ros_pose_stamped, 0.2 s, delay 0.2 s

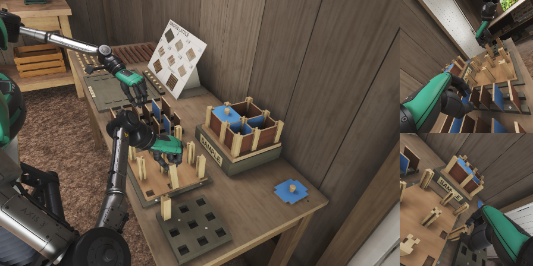R 430 -104 123, 10 -11 -99, 99 1 10, 3, tips 15 34 123, 16 60 124, 7 45 63, -10 43 56, -22 42 51. L 447 244 139, 16 -31 -94, -46 82 -35, 18, tips 15 -30 124, 24 -63 125, 6 -64 125, -10 -40 66, -21 -39 60. Base. Camera 190 -638 703, 42 67 -61, 87 -48 6
right_pose: {position: {x: 0.4304, y: -0.1038, z: 0.1234}, orientation: {x: 0.705, y: 0.705, z: -0.004, w: 0.077}}
right_gripper: {position: 0.0033}
right_thumb: {thumb_x: 0.0155, thumb_y: 0.0342, thumb_z: 0.1232}
right_index: {index_x: 0.0157, index_y: 0.0600, index_z: 0.1245}
right_middle: {middle_x: 0.0066, middle_y: 0.0448, middle_z: 0.0630}
right_ring: {ring_x: -0.0100, ring_y: 0.0434, ring_z: 0.0558}
right_little: {little_x: -0.0219, little_y: 0.0419, little_z: 0.0505}
left_pose: {position: {x: 0.4467, y: 0.2444, z: 0.1389}, orientation: {x: -0.248, y: 0.953, z: -0.172, w: 0.040}}
left_gripper: {position: 0.0182}
left_thumb: {thumb_x: 0.0153, thumb_y: -0.0302, thumb_z: 0.1244}
left_index: {index_x: 0.0238, index_y: -0.0633, index_z: 0.1253}
left_middle: {middle_x: 0.0058, middle_y: -0.0635, middle_z: 0.1255}
left_ring: {ring_x: -0.0102, ring_y: -0.0399, ring_z: 0.0660}
left_little: {little_x: -0.0213, little_y: -0.0390, little_z: 0.0597}
base: {forward: 0.0000, left: 0.0000, turn_left: 0.000}

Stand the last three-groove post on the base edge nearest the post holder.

right_pose: {position: {x: 0.4298, y: -0.0860, z: 0.1166}, orientation: {x: 0.704, y: 0.705, z: -0.004, w: 0.085}}
right_gripper: {position: 0.0000}
right_thumb: {thumb_x: 0.0205, thumb_y: 0.0711, thumb_z: 0.1034}
right_index: {index_x: 0.0230, index_y: 0.0245, index_z: 0.1039}
right_middle: {middle_x: 0.0066, middle_y: 0.0448, middle_z: 0.0629}
right_ring: {ring_x: -0.0101, ring_y: 0.0436, ring_z: 0.0556}
right_little: {little_x: -0.0215, little_y: 0.0419, little_z: 0.0504}
left_pose: {position: {x: 0.4466, y: 0.2442, z: 0.1388}, orientation: {x: -0.248, y: 0.953, z: -0.172, w: 0.040}}
left_gripper: {position: 0.0186}
left_thumb: {thumb_x: 0.0152, thumb_y: -0.0304, thumb_z: 0.1244}
left_index: {index_x: 0.0238, index_y: -0.0641, index_z: 0.1255}
left_ring: {ring_x: -0.0103, ring_y: -0.0400, ring_z: 0.0658}
left_little: {little_x: -0.0218, little_y: -0.0386, little_z: 0.0605}
base: {forward: -0.0001, left: 0.0000, turn_left: 0.000}
